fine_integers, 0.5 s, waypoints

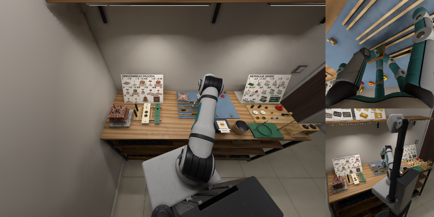R 548 -462 925, -15 -15 -98, 93 -35 -9, 4, tips 0 -9 146, 96 -31 142, 6 8 147, -6 8 146, -96 -31 141. Base. Camera 14 157 1761, 58 -22 -79, -35 -94 0
54765,-46244,92492,25309,17665,-3275,376,0,-901,14627,9558,-3132,14151,588,827,14691,-637,832,14642,-9566,-3113,14150,0,0,0

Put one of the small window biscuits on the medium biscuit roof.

55843,-37938,100657,23577,19490,-3190,0,0,969,13405,8986,-2970,14485,-467,-610,13559,405,-537,13592,-8994,-2951,14485,9,24,1
